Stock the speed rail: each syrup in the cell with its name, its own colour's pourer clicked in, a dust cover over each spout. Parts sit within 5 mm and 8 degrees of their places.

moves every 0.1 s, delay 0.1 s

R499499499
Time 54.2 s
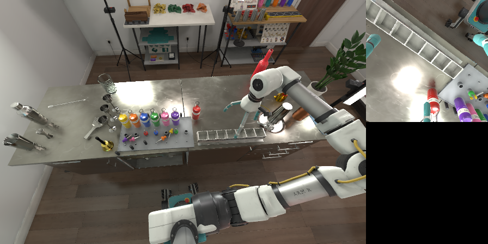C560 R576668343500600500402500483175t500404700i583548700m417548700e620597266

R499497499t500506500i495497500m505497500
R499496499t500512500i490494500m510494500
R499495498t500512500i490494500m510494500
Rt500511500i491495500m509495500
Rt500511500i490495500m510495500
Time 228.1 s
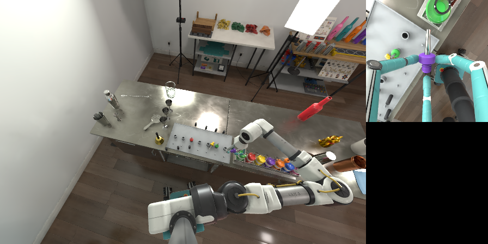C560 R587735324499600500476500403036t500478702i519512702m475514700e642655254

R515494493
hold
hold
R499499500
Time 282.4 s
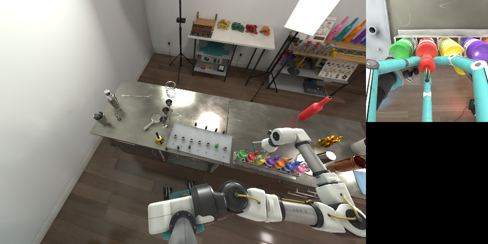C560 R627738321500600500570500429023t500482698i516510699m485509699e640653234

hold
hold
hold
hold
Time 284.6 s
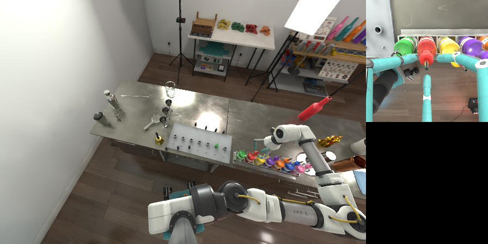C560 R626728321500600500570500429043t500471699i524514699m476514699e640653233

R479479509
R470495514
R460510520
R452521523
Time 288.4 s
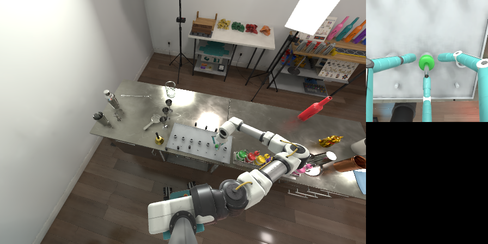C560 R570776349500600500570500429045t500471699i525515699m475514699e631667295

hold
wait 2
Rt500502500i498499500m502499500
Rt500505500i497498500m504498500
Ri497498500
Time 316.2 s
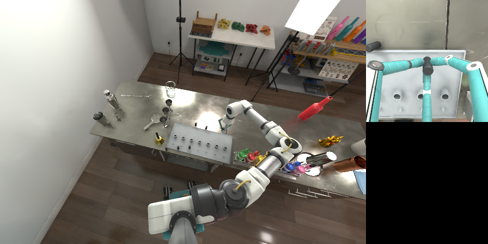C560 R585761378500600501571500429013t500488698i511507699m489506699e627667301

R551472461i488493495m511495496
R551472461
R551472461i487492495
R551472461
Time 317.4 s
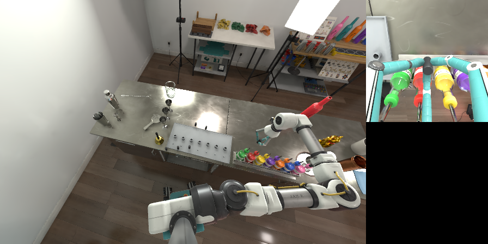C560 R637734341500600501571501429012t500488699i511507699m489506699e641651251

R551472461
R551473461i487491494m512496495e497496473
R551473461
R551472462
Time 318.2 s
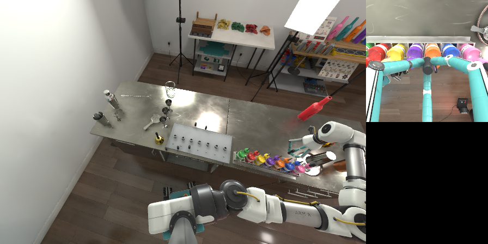C560 R673717316500600500571501429012t500488699i512506699m490506698e639645232

R538483471e500501500
R528495479
R517507487
R509512493
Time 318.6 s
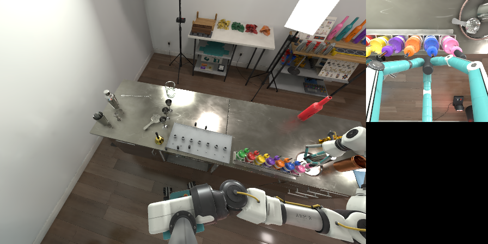C560 R687711305500600500571501429012t500488699i512506699m490506698e638644229

R503509497
hold
R498500500
Ri485492494m511495496
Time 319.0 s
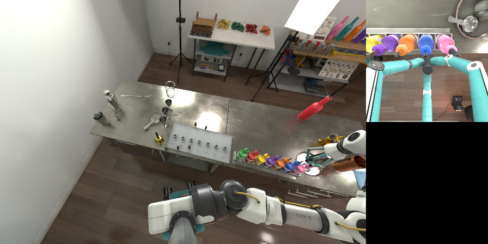C560 R690714303500600500571500429012t500488699i512506699m490506698e638645229

hold
hold
hold
R498499501
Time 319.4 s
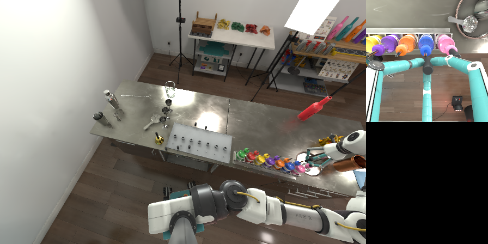C560 R690714304500600500571500429012t500488699i512507699m490506698e638645229

R497499501
hold
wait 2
R497504500
R496509501
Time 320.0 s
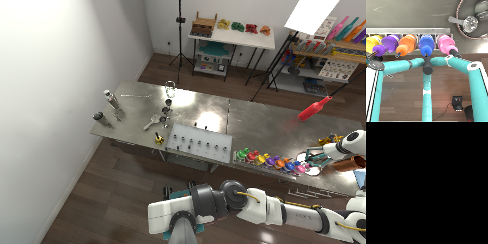C560 R689714304500600500571500429012t500488699i512507699m490506698e638645229

R496512501500501501500t501509497m510496497
R497512500
R498512500
R499513500
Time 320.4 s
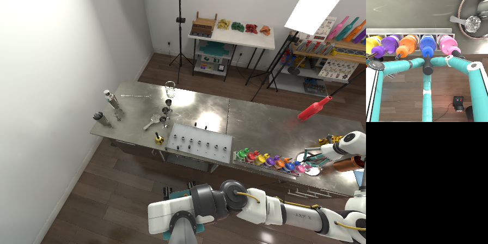C560 R689718304499600500570501429012t500488698i511507699m489507699e638646229

R498518500
R498523500
R498523500
R498518500
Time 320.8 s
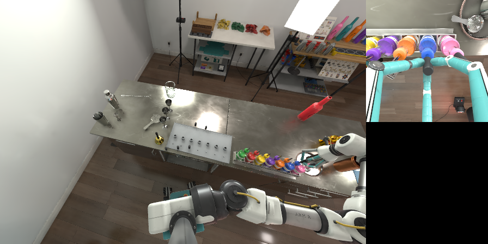C560 R689724304499600500570501429012t500489698i511507699m489507699e638647229

R498510500
hold
hold
hold
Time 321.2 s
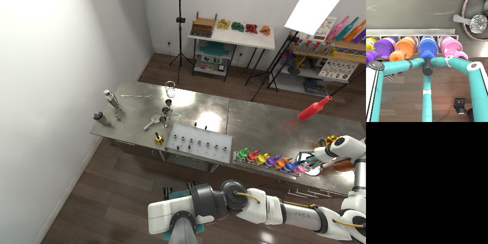C560 R689729304499600500570501429012t500489698i511507699m489507699e638648229

Rt500504499i493495497m506498498
R499498500t500501500i500500501m500500501
R499496499t500499500i501500500m499501500e502505506
R498495500t500498500i501501500m498501500e502506506
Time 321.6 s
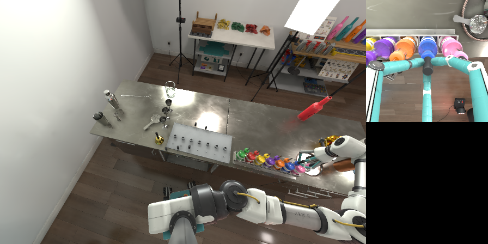C560 R689729304499600500570501429014t500488699i512508699m488507699e638648229

R498490500t500498499i501501499m498501499
R497483500t500497500i502501500m498501500
R495469502t500491500i507504500m493504500
R491459504t500491501
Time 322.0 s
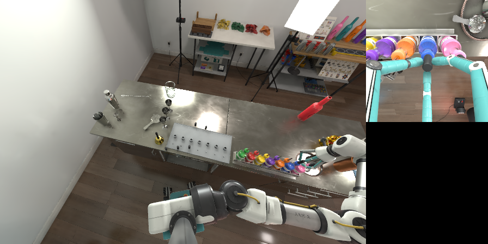C560 R688726304499600500570501429020t500485698i514509699m486508699e638648229

R484457509i505502501m494503501
R476464515
R465480522t500499500i501500500e502498510
R455495529e503504512
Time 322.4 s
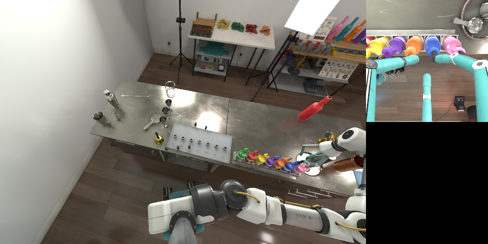C560 R683713307499600500570501429035t500477699i520512700m479512700e638645229

R449508533e504507515
R445516535i501500500e505508519
R444521535
R444523535500500500500
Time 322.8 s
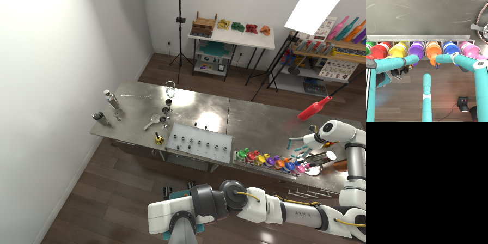C560 R667716318500600500570500429035t500476699i521512699m479512700e639645232

R444523535
R444523535
R444523534
R444523534
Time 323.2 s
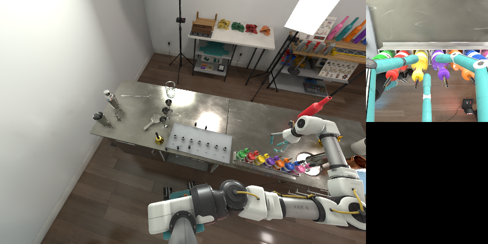C560 R649724330500600500570500429036t500476699i521512699m479512700e640647240

R445523534e502511539
R445523535e501513542
R445523535e500515543
R444523535
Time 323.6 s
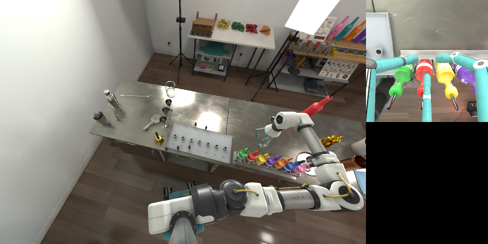C560 R631731342500600499570500429036t500476699i521512699m479512700e641649252

R444523534
R444523533
R444523533
R444523534
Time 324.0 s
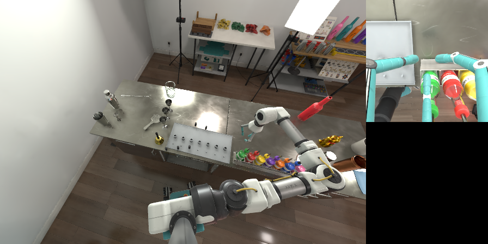C560 R613740354500600500570500429036t500476699i521512699m479512700e640654268

R445523534
R445523534
R445523533
R445523533
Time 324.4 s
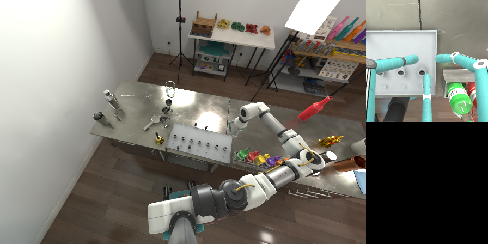C560 R594748365500600499570500429036t500476699i521512699m479512700e635660285

R444523533e473516548
R445522534
R445522534
R445522533
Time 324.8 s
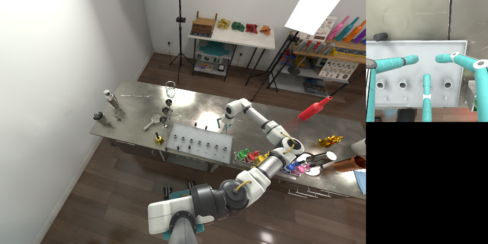C560 R576757377500600499570500429036t500476699i521512699m479512700e626666302

R445523533
R447522532
R455518527
R465514520
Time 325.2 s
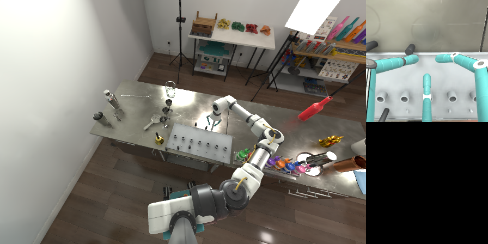C560 R559765388500600499570500429036t500476699i521512699m479512700e613673317

R479508511
hold
hold
R499498499
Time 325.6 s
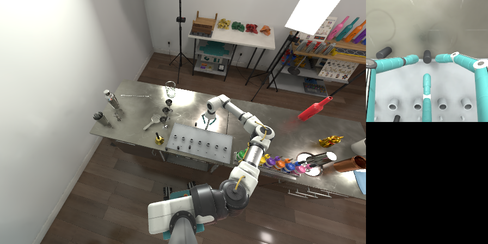C560 R552768393500600500570500429036t500476699i521512699m479512700e605676323

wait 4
R500498498
R500498497
hold
hold
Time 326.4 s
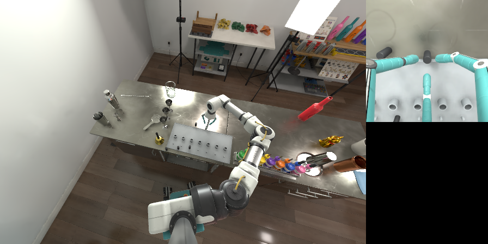C560 R552768393500600500570500429036t500476699i521512699m479512700e606675323

hold
R499508499
R499518499
R499525499500499499500
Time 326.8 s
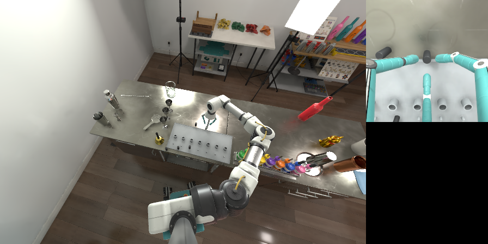C560 R552769392500600500570500429036t500476699i521512699m479512700e606676323

R499526499
R499523498
R499518498
R499511498
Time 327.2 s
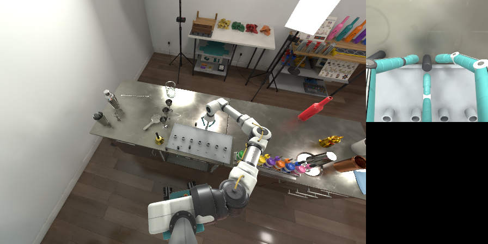C560 R552778392500600500571500429036t500476699i521512699m479512700e603679324

hold
hold
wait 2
Rt500504500i496498500m505497499
hold
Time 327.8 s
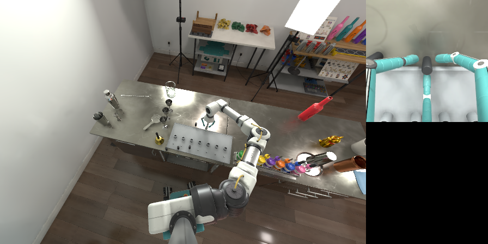C560 R552780392500600500571500429036t500476699i521512699m479512700e603681324

Ri496498500m505497500
Rt500504500i496498500m504498500
Ri496498500m504498500
Rt500504500i496498500m504498500
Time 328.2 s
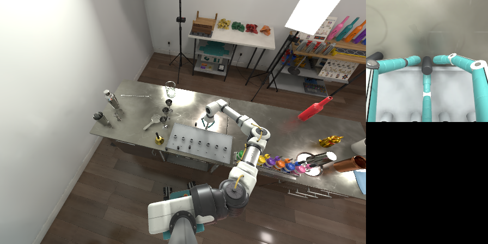C560 R552780392500600500571500429025t500481699i516510699m485509699e603681324

Rt500504500i496498500m504498500
Ri496498500m504498500
Rt500504500i496497500m504498500
Rt500501500i497498499m503498499
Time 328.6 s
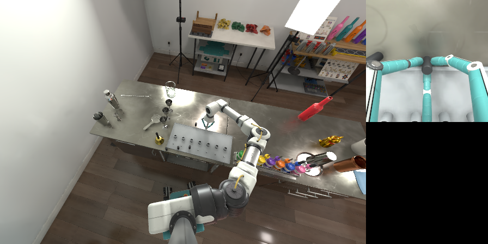C560 R552780392500600500571500429015t500485699i512507700m489507700e603681324

Rt500505498i492495497m508495497
Rt500509496i487492494m513492494
R501493498t500510496i486492494m514493494
R503481496
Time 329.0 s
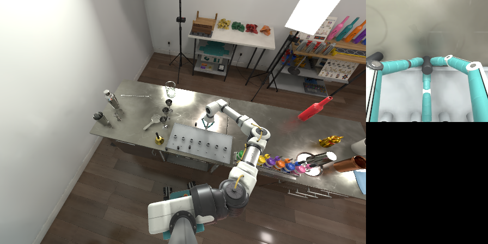C560 R552780392500600500571500429012t500487698i511506699m490505699e603681324

R510471491m513494495
R521466483
R534467474
R544467468
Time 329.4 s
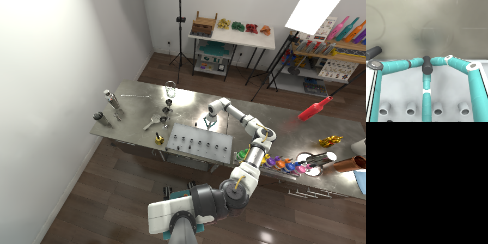C560 R557772389500600500571500429012t500487698i511507699m490505699e608677321

R549469464
R552470462
R552470461
R553470461
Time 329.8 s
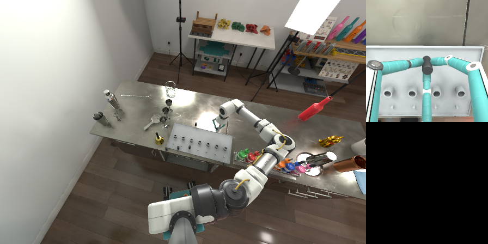C560 R573762378500600501571500429012t500487698i511507699m490505699e621670308

R552470461
R553470462
R553471462
R553470461
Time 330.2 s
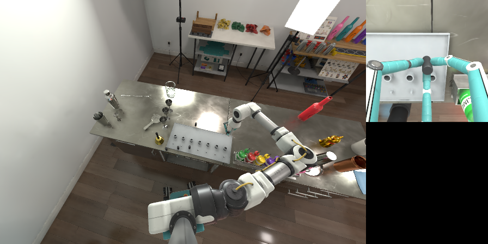C560 R591752366500600501571500429012t500487698i511507699m490505699e633663291

R552470461m514495495
R552470461
R552471461
R552470462e509485447
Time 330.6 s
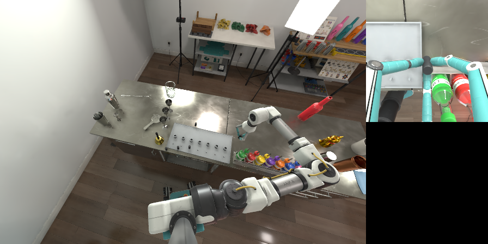C560 R609742353500600500571500429012t500487698i511507699m490506699e639656273

R553470462
R553470462
R553471461
R552470461
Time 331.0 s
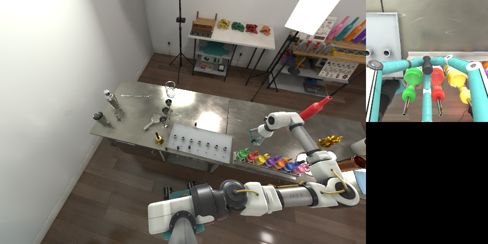C560 R627733341500600500571500429012t500487698i511507699m490506699e641651255

R552470461500500500500
R553470462e496493463
R553470462e495494466
R553470462e495496471
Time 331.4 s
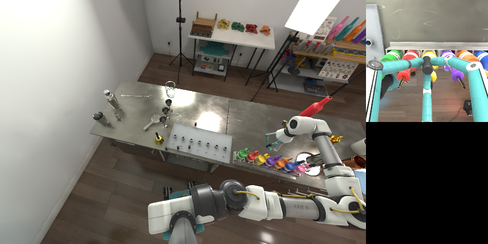C560 R645723328500600500571500429012t500487698i511507699m490506699e640647240

R552470462e495495475
R551471462e495495479
R547475465e496495485
R540481470e497496490
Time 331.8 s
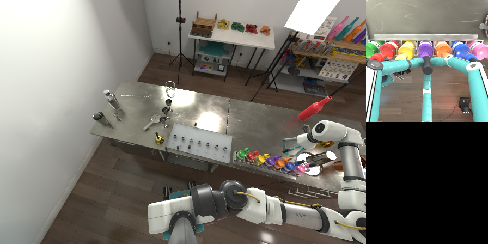C560 R663714316500600501571501429012t500487698i511507699m490506699e638645230

R529493479e499500496
R518506487t500507498i486492494
R509512493
hold
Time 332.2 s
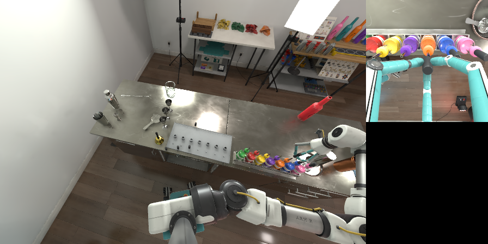C560 R673712309500600500571501429012t500487698i511506699m490506699e637644226

R500504499
hold
hold
hold
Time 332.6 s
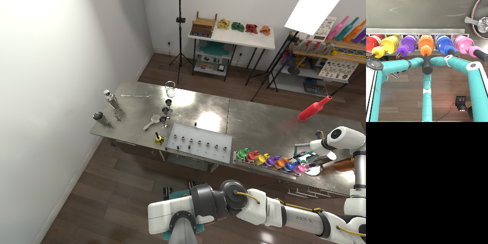C560 R674714308500600500571500429012t500487698i511506699m490506699e637644226

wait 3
R498499501
hold
hold
R497504500
R496509500499501499500
R496512500
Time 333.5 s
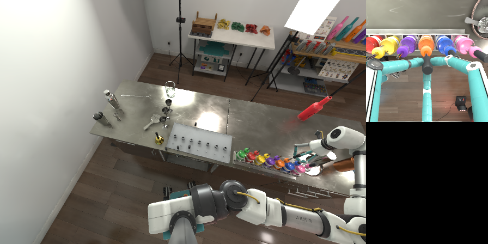C560 R674715309500600500571500429012t500487698i511506699m490506699e637644226

R497512501
R498512501500500499500
R498513500i485492493
R498518500
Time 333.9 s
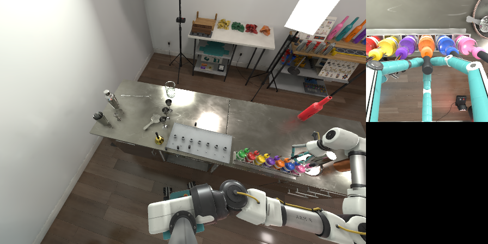C560 R673719309501600499570499429012t500487698i511506699m490506699e637645226

R498522500
R498523500e502509504
R499519500
R499511500
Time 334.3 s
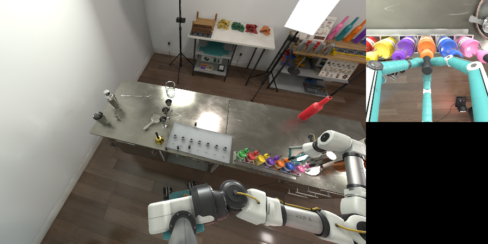C560 R673726309501600499570498429012t500487698i511506699m490506699e637646226

hold
hold
hold
R498498500t500504499i492496497m507497497
R498497500t500499500i499500500m500500501
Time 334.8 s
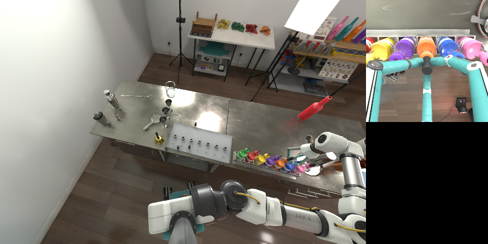C560 R674729309502600499570498429012t500487698i511506699m490506699e638647226

R498496500i501500500m499500500
R499494500t500498500i501501500m499501500
R499489500t500498500i502501500m499501500
R498481500t500497500i502501500m498502500
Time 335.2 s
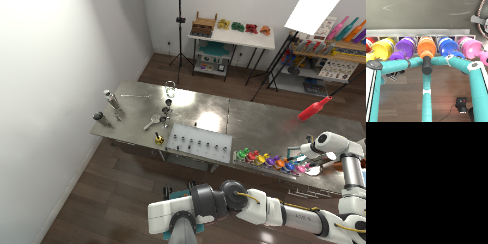C560 R673728309501600499570499429016t500485699i513507699m489506699e637647226

R494467501t500492500i507504500m491505500
R488456502m491505500e500495502
R478454505t500495501i505503500
R467460507
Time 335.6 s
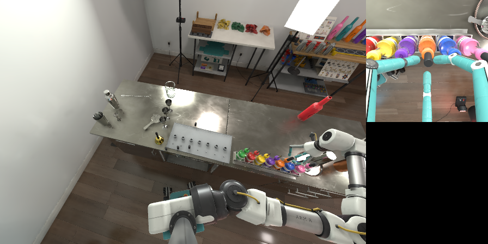C560 R672720309502600500570499429031t500477699i519511699m482511700e637645226

R453474511
R442487514e501499504
R434499515e502502506
R432506516e503504510
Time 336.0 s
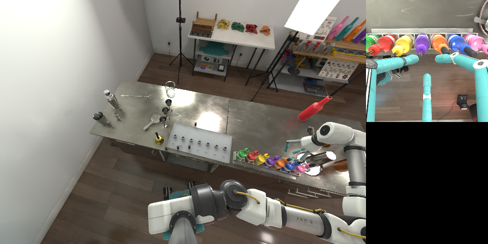C560 R659710312502600500570498429035t500476700i521512699m479512700e637643225

R431510516e504504513
R431511516e505504518
R431511516e506505523
R431511516e506505528
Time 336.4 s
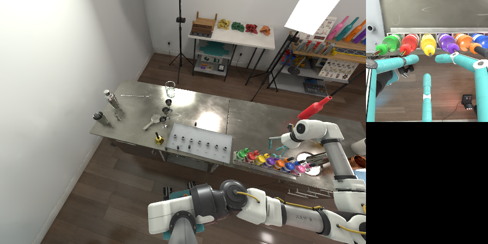C560 R636712318502600500570498429035t500476700i521512699m479512700e638643229

R431512516e507508531
R431512516500500502500
R431511516
R431511516
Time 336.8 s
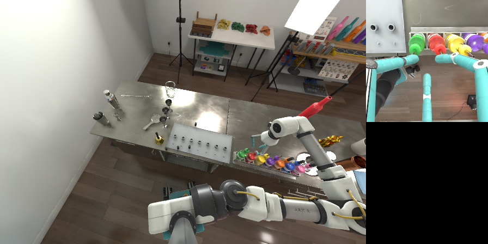C560 R614717323502600499570498429035t500476700i521512699m479512700e640646239

R431511516
R431511516
R431511516
R431511515
